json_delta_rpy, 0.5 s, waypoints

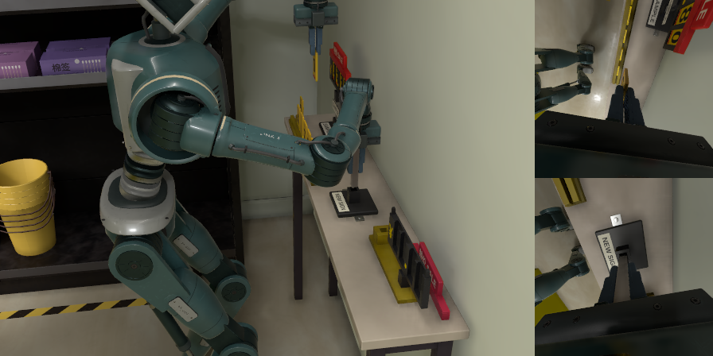R 475 2 893, 0 0 -100, 100 0 0, 15. L 418 255 1124, 0 0 -100, 100 -1 0, 5. Base. Camera 112 -1372 1674, 9 86 -50, 99 -12 -3

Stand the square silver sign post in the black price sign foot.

{"right": {"position": {"x": -0.2, "y": 1.1, "z": -5.3}, "grip": 0.00}, "left": {"position": {"x": 0.2, "y": 0.6, "z": 0.1}, "rotation": {"roll": 0.0, "pitch": -0.2, "yaw": 0.2}, "grip": 0.00}, "base": {"forward": 0.0, "left": 0.1, "turn_left": 0.0}}
